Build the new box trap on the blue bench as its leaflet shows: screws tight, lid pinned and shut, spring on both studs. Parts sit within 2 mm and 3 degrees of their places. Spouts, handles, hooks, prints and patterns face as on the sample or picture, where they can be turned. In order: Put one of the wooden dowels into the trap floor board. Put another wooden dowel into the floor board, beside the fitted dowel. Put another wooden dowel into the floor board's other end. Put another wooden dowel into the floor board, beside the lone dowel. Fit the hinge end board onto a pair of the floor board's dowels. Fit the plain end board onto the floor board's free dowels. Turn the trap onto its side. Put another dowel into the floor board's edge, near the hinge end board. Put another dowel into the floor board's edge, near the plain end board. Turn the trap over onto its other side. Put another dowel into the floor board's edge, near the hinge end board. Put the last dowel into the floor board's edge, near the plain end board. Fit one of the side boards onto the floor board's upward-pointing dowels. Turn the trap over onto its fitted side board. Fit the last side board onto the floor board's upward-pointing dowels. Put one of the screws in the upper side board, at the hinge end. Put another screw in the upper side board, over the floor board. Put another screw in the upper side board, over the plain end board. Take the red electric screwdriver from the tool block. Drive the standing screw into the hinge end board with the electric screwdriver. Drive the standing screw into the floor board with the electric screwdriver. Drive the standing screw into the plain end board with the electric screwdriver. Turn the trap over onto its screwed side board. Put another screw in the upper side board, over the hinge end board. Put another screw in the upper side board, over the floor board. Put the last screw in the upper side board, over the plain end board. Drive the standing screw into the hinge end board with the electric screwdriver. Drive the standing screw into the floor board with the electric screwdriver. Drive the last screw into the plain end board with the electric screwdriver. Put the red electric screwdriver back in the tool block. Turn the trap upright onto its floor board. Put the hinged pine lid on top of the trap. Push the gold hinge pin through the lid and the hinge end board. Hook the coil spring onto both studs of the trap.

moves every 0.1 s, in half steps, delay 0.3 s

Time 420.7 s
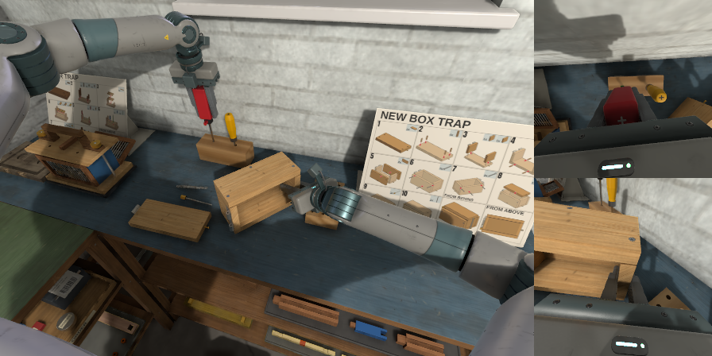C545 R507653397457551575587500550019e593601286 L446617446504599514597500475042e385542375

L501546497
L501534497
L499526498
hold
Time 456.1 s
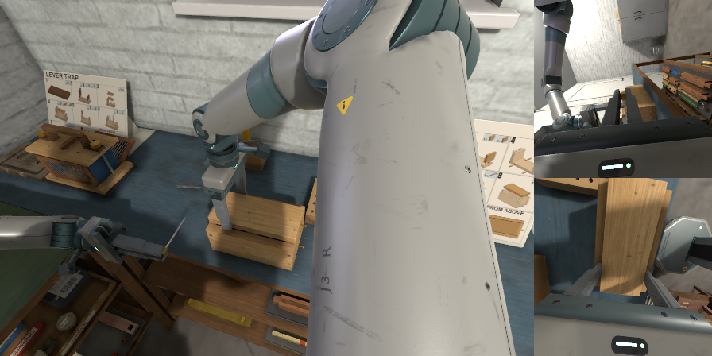C545 R471635359500600500468500405095e519521306 L433636331596500472500600500012e305590316

L534498488
hold
hold
hold
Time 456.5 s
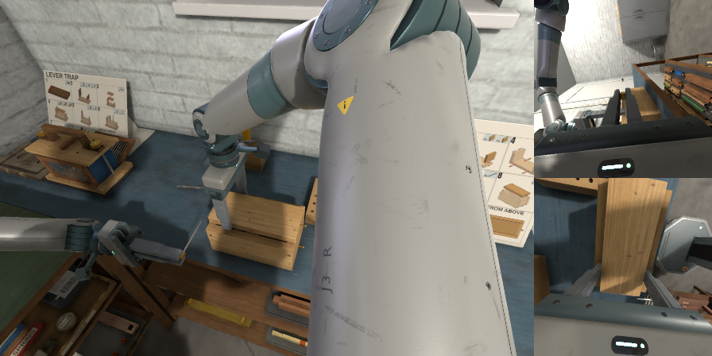C545 R472635359501600500467500405095e518520306 L444636328596500472500600500012e310594320

hold
R501504497 L505498503
R501508497 L507498508
R503512497 L510496516
R503516497 L510498518
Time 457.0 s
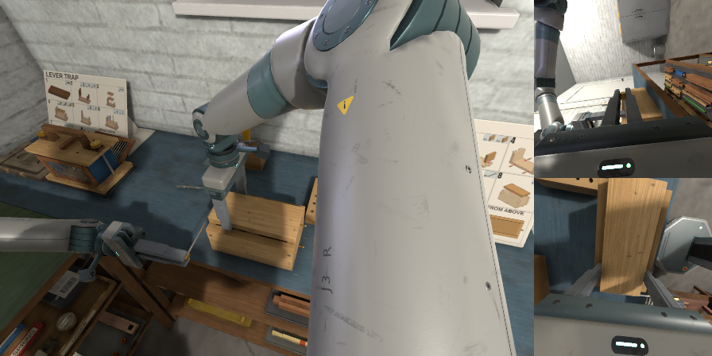C545 R471635359500600500468500405095e518521306 L446636328596500473500600500012e311595321

R503518497 L508498518
L508500516
hold
L504498507
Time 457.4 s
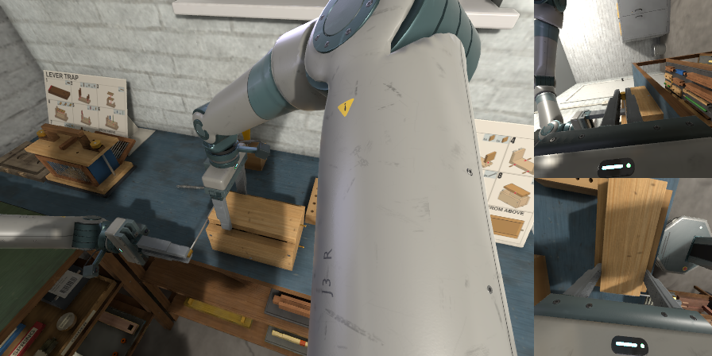C545 R471635359500600500468500405095e519521306 L447636330596500472500600500012e313595322

hold
hold
hold
L502498499500500500500
